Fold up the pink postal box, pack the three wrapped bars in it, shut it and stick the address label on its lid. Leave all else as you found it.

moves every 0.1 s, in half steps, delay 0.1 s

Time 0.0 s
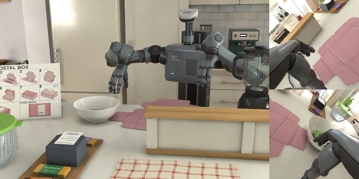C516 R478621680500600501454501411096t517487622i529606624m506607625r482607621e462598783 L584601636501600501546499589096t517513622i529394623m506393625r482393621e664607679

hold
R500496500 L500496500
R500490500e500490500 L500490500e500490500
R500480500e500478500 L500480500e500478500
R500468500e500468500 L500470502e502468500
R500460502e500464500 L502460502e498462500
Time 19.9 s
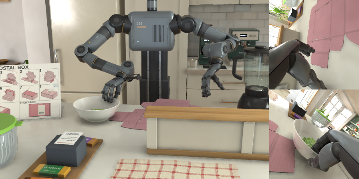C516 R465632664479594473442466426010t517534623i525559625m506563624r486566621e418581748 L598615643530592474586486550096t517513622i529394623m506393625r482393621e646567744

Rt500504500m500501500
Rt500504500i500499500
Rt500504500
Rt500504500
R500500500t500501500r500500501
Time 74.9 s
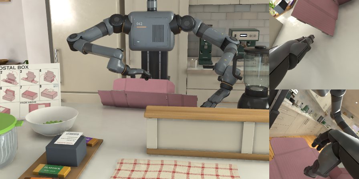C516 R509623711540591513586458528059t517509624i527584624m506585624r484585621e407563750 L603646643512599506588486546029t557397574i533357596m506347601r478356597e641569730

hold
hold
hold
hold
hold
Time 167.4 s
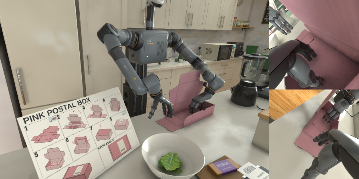C520 R528618455488599492583514554096t517487622i529606623m506607625r482607621e462511481 L605630496499600500593501536060t517491624i527415625m506414625r484415621e630568589

R483514508 L500520500
L502520503
hold
hold
L502520503t499498500i500501500m500501500
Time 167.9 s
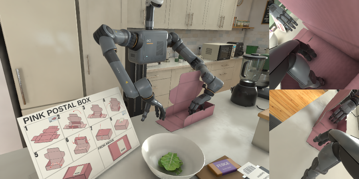C520 R525620457489599492583514554096t517487622i529606623m506607625r482607621e460512482 L605630496500600499593500536062t517492624i527414625m506414625r484415621e630568588

hold
hold
hold
R505502496 Lt499497500i500501500
hold
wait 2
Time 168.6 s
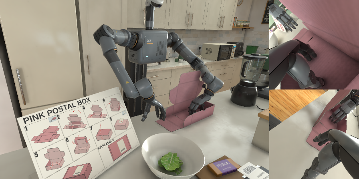C520 R526620457489599492583514554096t517487622i529606623m506607625r482607621e461512482 L605630496500600499593500537062t517493623i527415625m506415624r484415621e630568588

Lt499496500i500502500m500501500
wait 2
Lt499495500
Rt501501501i500501500
Rt524515503i501508496m500505499r500501499
Rt553544495i502521488m500514497r499510496
Rt560574476i503528481m500528491r498520490 Lt499494500m500502500
Rt533590457i504531475m500537481r497528484
Rt496577457i503523479m500527484r497528480 Li500503500
Ri501512488 Lt499494501
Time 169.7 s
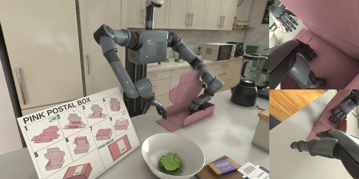C520 R526620457489599492583514554053t583568594i532634606m506641612r480630609e461512482 L605630496500600499593500537061t517493623i527414625m506415624r484415621e630568588

Rt482520489m500508492r499509491
Rt493506497i500503496 Lt498493501
R498504507t494504498
R479512539500504500500t495503499 Lm500501501
R459522569500510500500t495503499 Lm500500501
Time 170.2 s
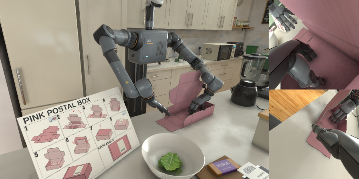C520 R525620459489599492583514554029t562601575i533641599m506653601r478644597e458511483 L605630496500600500593500537060t517492624i527415625m506416624r484415621e630568589

R453524581500510500500
R453524581501510502500
R455524580503510500500t501500500e445502537 Lt499494499
R460522570502508499500e449508536
R478512537500504500500 Li500499500
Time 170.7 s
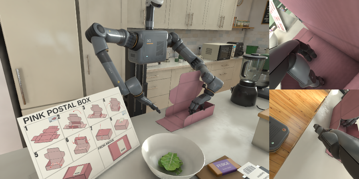C520 R511627481488599494588514546027t559603574i533641599m506653601r478644597e443511492 L605630496500600499593500537059t517491624i527417625m506415625r484415621e630568589

R496504508
Lt499494500i500498500
Rt498501500
Li500498500
hold
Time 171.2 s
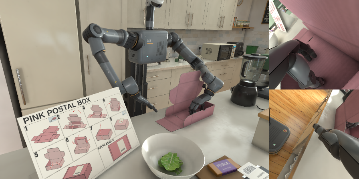C520 R510627484488599493588514545027t559603574i533641599m506653601r478644597e443511493 L605630496500600499593501537060t517491623i527415625m506415625r484415621e630568589

R502502496t501500500
Rt501500500 Li500499500
hold
R500502497 Lm500499500
Rt499500500
R503502498t498501500 Li500501500
R532510503 Li500501500
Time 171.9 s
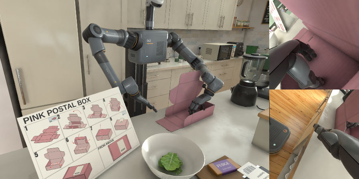C520 R510628485488599493588514545027t559603574i533641599m506653601r478644597e443511493 L605630496500600499593500537060t517491623i527415625m506415624r484415621e630568589

R573518510
R585514493
R576502465500496500500t501500500
R566494445500492500500
R562490436502490499500 Lt499495501
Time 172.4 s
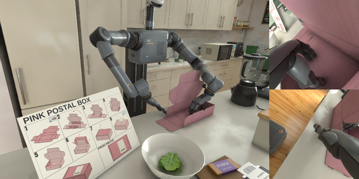C520 R528629480487599493587514548027t560603574i533641599m506653601r478643598e457516483 L605630496500600499593500537060t517491623i527414624m506415624r484415621e630568589

R571492438500488500500t497501500 Lm500500501
R585498450500484500500r500501499
R590500469500476500500
R584502489500470500500t501500500
R578500503500468500500t501499500 Lm500499500
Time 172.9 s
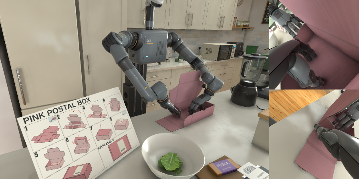C520 R552628469490599491574514566026t559603574i533641599m506652602r478644597e476522476 L605630496500600499593500537059t517491624i527415625m506415625r484415621e630568589

R567502515500466500500 Lt499495500
R547498515499476498500t498500500
R518494511t494502500
R482492493500508500500t494503500 Lt499495499
R449490473500520500500t498501500i500504495
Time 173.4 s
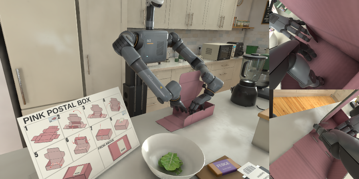C520 R558627472491599490566514574026t556604574i533640600m506653601r478644597e484523475 L605630496501600500593500537060t517491624i527415625m506414624r484415621e630568588

R426488459500524500500t502499500i500504494 Lt499496499
R415488451501522502500i500503495e431474512 Lt499496500
R436482443499522506500i500501499
R471470432494526512500
R495464424491528514500i500502498
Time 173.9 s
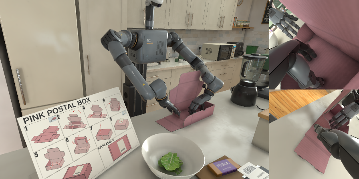C520 R540621458485598490580518557027t558603574i533641599m506653601r478644597e471516478 L605630496500600499593500537060t517492623i527416624m506415624r484415621e630568588

R509464420491528514500i500501498 Lm500499501
R517488419494522509500i500501498 Li500500501
R525518421500514500500
R525536433504508492500i500500499
R521540451506504488500
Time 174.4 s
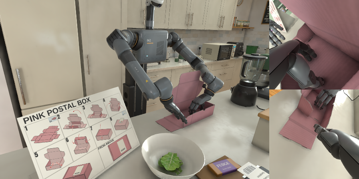C520 R545620438479597491588523541027t558603574i533640600m506653601r478644597e480520476 L605630496499600499593501537060t517491623i527415625m506415625r484415621e630568589

R519542463505500486500i500500499 Lt499496501
R517540467504500489500i500501499
R513528475502500493500i501504495
Li500499499
R504504495 Lt499496500
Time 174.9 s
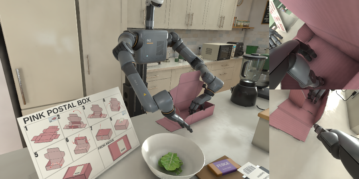C520 R548627431487599495590514541026t558603574i533640601m506653601r478644597e486532476 L605630496500600499593500537059t517491624i527416625m506415625r484415621e630567588

Lm500499500
R502504499 L501520502
R527512515 L501520502501500502500
R556522538 L501518502502500499500
R537516552500502500500
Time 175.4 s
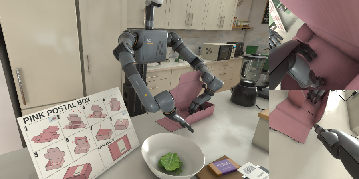C520 R554630435487599494590514541027t558603574i533640600m506653601r478644597e488533476 L605630496501600499593499537059t516491624i527415624m506415624r484415621e630567588

R489498558500504500500 Li500500501
R464488565500506500500 L501518502
R466492574502506499500
R481496580502506499500i500503495e456460506 Lt500498499e496506501
R497500582 Lt500498499
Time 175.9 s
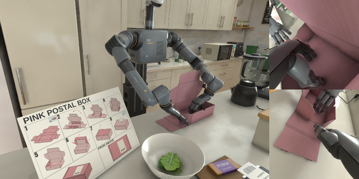C520 R548628455487599494592514536027t558603574i533640600m506653601r478644597e474522477 L605630496500600499593500537059t516491624i527415625m506416625r484415621e630568588

R520500575i501504494
R543502563 Lt501499500
R565504539501492502500i500503495
R578504516501480502500
R556482505502482499500i500502496 Lt501499500m500498500
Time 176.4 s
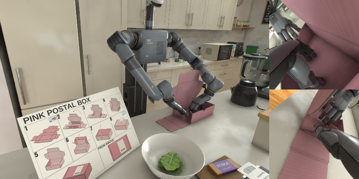C520 R562627469487599494589514543027t558603574i533641599m506653601r478643598e483520476 L605630496500600499593501536058t516490623i527415625m506416625r484415621e630568588

R518450511i500501498 Lt501500500
R496428511500498500500i500500499
R490424503 Li500501500
R468450484502500499500i500500499r500501499 L501488502t501501501
R437484463503502498500i500501499 L503448500
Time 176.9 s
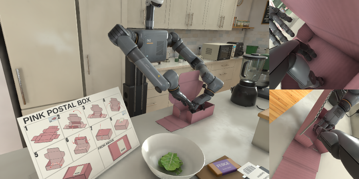C520 R560612470488599493589513544026t558603574i533639602m506653601r478644597e477510477 L605630497500600500593500536059t517491623i527415625m506414625r484415621e630568589

R415504451504504495500i501504495 L502412496m500501500
R405508451504504495500r500499501 L498402501
R404510463502504493500 L515420516502498499500
R408516475504506492500 L545448533500492500500
R418530505504508489500 L568476546500488503500
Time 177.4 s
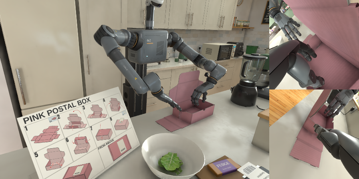C520 R535614459495600497591506541027t558603574i533640600m506653601r478644597e457513483 L609608499501600500592499539059t517491624i527416625m506415625r484415621e637561594

R432542539505508486500 L578494553500488503500
R439550559505510486500 L565518546501490502500
R438552564506512485500 L540540530501494502500e507502530
R440554563507510482500 L520558513500496500500
R444558562507510482500 L507566502
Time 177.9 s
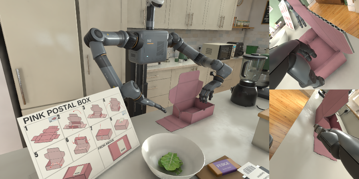C520 R518627474509600503594491532027t558603574i533640600m506653601r478644597e441518493 L624615510500600500589501546059t517491624i527416625m506415625r484415621e640562605

R454570552507508480500e478534517 L502550499
R469584541506502475500 L500522500
R484564525504500482500 L500504500
R494526509
R500504500499500498500
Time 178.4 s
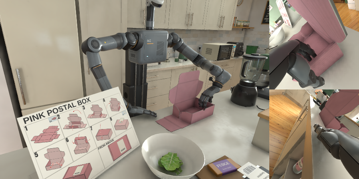C520 R511642484525597507593474528027t558603574i533640600m506653601r478644597e439528496 L624622509500600500589500547059t517491624i527416625m506415625r484415621e638563605

R501500502
R501500502500500500500
Li500501500m500501500r500501500
Lt500497500i500505500m500505500r500505500
hold
Li500505500m500505500r500505500
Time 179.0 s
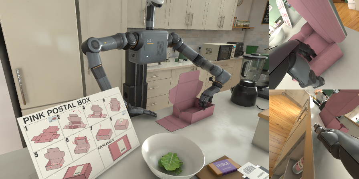C520 R511642484525597507592474528027t558603574i533640600m506653601r478644597e438528496 L624622509500600500589500547054t517489624i527419625m506418625r484419621e638563605

Lt499497500i500505500m500505500r500505500
Lt499497500i500505500m500505500r500505500
Lt500497500i500505500m500505500r500505500
Lt500496500i499505500m500505500r500505500
Lt500496500i499506500m500505500r500505500
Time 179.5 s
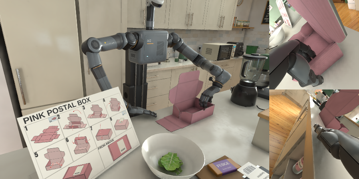C520 R511642484525597507592474528027t558603574i533640600m506653601r478644597e438528496 L624622509500600500589500547044t517486624i526425625m506425625r485425621e638563605

Lt500496500i499506500m500505500r500505500
Lt500495500i499506500m500505500r500505500
Lt500494500i499506500m500505500r500505500
Lt500494500i499506500m500505500r500505500
Lt500494500i499506500m500505500r500505500
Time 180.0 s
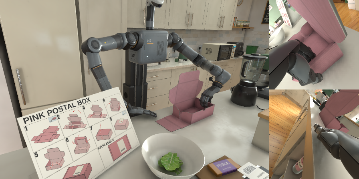C520 R511642484525597507592474528027t558603574i533640600m506653601r478644597e438528496 L624622509500600500589500547029t517479624i525434625m506432625r486432621e638563605

Lt500494500i499506500m500505500r500505500
Lt500494500i499506500m500505500r500505500
Lt500494500i499506500m500505500r500505500
Lt500493500i500502500m500505500r500505500
Lt500493499i500500499m500505500r500505500
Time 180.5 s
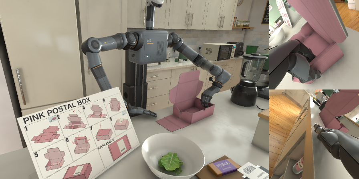C520 R511642484525597507592474528027t558603574i533640600m506653601r478644597e438528496 L624622509500600500589500547013t517470624i524443625m506440625r486440621e638563605

Lt500496499m500505500r500505500
Lt500499500m500505500r500505500
Lt500499500i500501500m500501500r500505500
Lt501490497i500505498m500502498
Lt502481494i499509497m500503498
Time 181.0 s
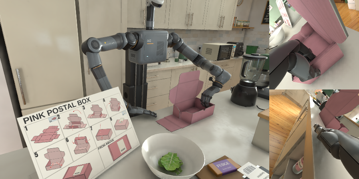C520 R511642484525597507592474528027t558603574i533640600m506653601r478644597e438528496 L624622509500600500589500547008t517468624i525442625m506444625r487447621e638563605

Lt502477492i499511496m500505497r500503499
L498500501t502479492r500504498
Li499512496m500506497r500505498
hold
Lr500504498
hold
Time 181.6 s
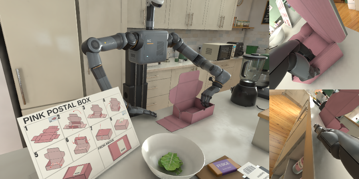C520 R511642484525597507592474528027t558603574i533641599m506653601r478644597e438528496 L624622510500600500589500546004t517465623i524443625m506445624r487447621e638563605

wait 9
Ri500500499
hold
hold
Ri500501499
Ri501504495 L502498503498500504500
L505498504494500509500
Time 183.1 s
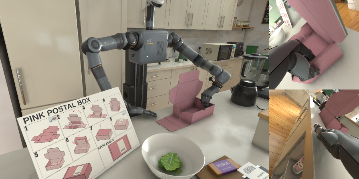C520 R511642484525597507592474528026t558603574i533639602m506653601r478644597e438528496 L624622510499600499589502546004t517465623i524443625m506445624r487447621e638564605

L506500505493500510500
L508502507493500510500
L509500506491500512500
L506500505493500510500
L504500502495500506500
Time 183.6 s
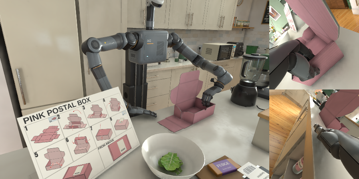C520 R511642484525597507592474528026t558603574i533639601m506653601r478644597e439528496 L625621511488599492588514546004t517464623i524442625m506445624r487447621e637565608

L501500502
hold
hold
L504500502496504505500
L506500505492508513500
L509502506491510514500
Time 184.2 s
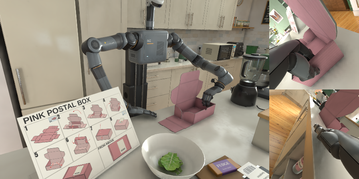C520 R511642484525597507592474528026t558603574i533639601m506653601r478644597e438528496 L626621511484598490588519544004t517464623i524442625m506445624r487447621e637566608

L508502504492508513500t502482493i499514494
L504500502494504509500
L501500502497502502500
hold
hold
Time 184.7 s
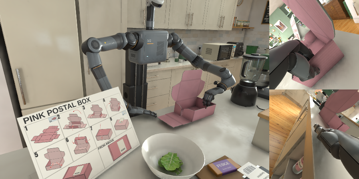C520 R511642484525597507592474528026t558603574i533639601m506653601r478644597e438528496 L627622512476596486588528538004t517464623i524442625m506445624r487447621e636567607

hold
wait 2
Ri500503496
hold
hold
L501506502
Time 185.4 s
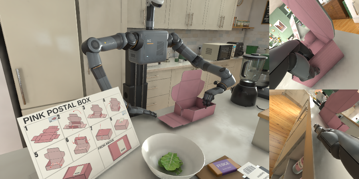C520 R511642484525597507592474528027t558603574i533640601m506653601r478644597e438528496 L627622512477596486588527538004t517464623i524442625m506445624r487447621e636567607

L501510502
L502512503t501483494i499515494
R500500500 L506514505
L510514507
L512516509
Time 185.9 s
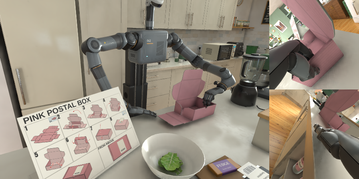C520 R510642484525597507592474528027t558603574i533640600m506653601r478644597e438528496 L628622512476596485588528538004t517464623i525442625m506445624r487448621e636567607

hold
L505514504503500500500
hold
Lm500504499
R506500495 L501514502
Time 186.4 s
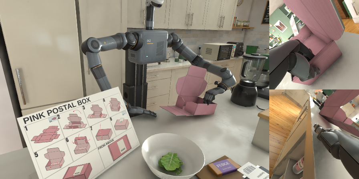C520 R511642484525597507592474528027t558603574i533640600m506653601r478644597e438528496 L629622513476596485588528538004t517464623i524442625m506445624r487448620e636567607

R523500480500502500500
R542500463502504499500
R550500454502504499500
R550502454502504499500 L501514502502500499500
R550502454500506500500 L499512498507500492500
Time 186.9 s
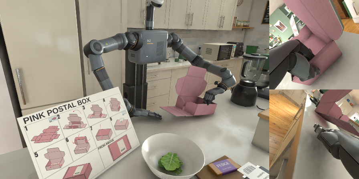C520 R520643475526596508593473525027t558603574i533640600m506653601r478644597e444533492 L628622513476596485588527538004t517464623i524442625m506445624r487448620e636567607

R549500458499506498500 L495512496510500487500
R531500474 L492510496511500484500
R510500490 L495510496512500483500
L495510496511500484500
L496508498510500487500
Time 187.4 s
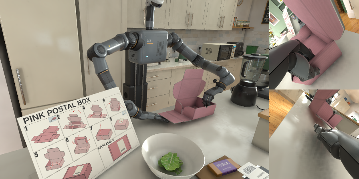C520 R527643469527596506593472523027t558603574i533640600m506653601r478644597e448535489 L627622512490599494591512540004t517464623i524442625m506445624r487449620e637564606

L497508500507500492500
hold
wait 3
Lt500482493m500504498r500501499
R501500502
hold
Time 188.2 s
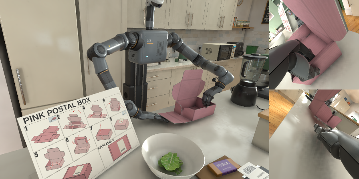C520 R527643469527596506593472523027t558603574i533640600m506653601r478644597e448535490 L627622512493600497591508540004t517465623i524443624m506445624r487449620e638564605

hold
R500500500
hold
L502500499500500500500
hold
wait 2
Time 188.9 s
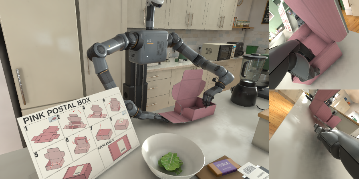C520 R527643469527596506593472523027t558603574i533640600m506653601r478644597e447535490 L627622512493600497591508541004t517465623i524443624m506445624r487448620e638564605

hold
Lt500488496i499509497m500503499r500501500
Lt500497499i500502499m500501499r500501500
Lt500501500i500499500m500499500r500499500
Lt500501500i500498500m500498500r500498500
Lt500501500i500498500m500498500r500497500
Lt500502500i500498500m500497500r500497500
Lt500507500i501493500m500491500r499491500
Lt500513500i501487500m500486500r499483501
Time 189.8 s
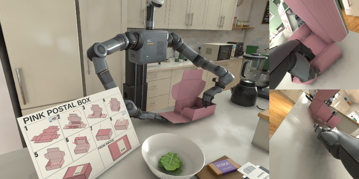C520 R527643469527596506593472523027t558603574i533640600m506653601r478644597e447535490 L627622512493600497591508540016t517471623i525437624m506439624r486442620e638564605

Lt500516500i502484500m500482500r498479501
Lt500517500i502482500m500481500r498479501
Lt500513500i501486500m500485500r499485500
Lr499490500
Lm500496500
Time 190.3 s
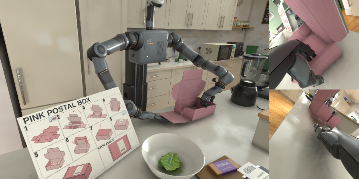C520 R527643469527596506593472523027t558603574i533640600m506653601r478644597e447535490 L627622512493600497591508540057t517490624i527417625m506417624r484417621e638564605

hold
hold
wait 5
L498490501502498499500
L497454500505494494500
L489428496504494489500
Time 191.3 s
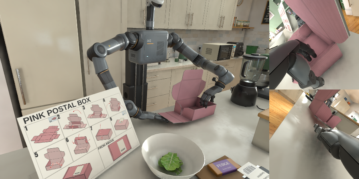C520 R527643469527596506593472523027t558603574i533640600m506653601r478644597e447535490 L627618512495600499590505542059t517492623i527416625m506415624r484415621e639562606

L467434480501500492500
L445460464502506496500
R500500500 L432490454502512499500
L435520454500514500500
L461552472500510500500
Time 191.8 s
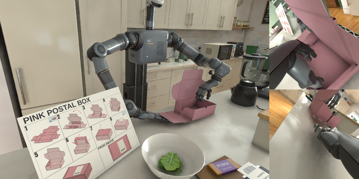C520 R527643469527596506593472523027t558603574i533640600m506653601r478644597e447535490 L613610502500600500593500536060t517492623i527416625m506415624r484415621e637562596

L486572491
Ri500500499 L498582501498500501500
L502574503
L501550502
Ri500501499 L500530500
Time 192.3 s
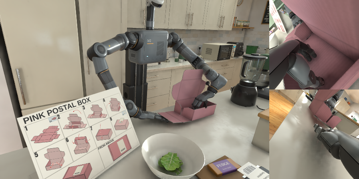C520 R527643470527596506593472523026t558603574i533638602m506653601r478644597e447535490 L611629501499600500594501535060t517492623i527416625m506415624r484415621e632568593

Ri501504495 L500524500
L500520500
L501520502
hold
Lt499498500
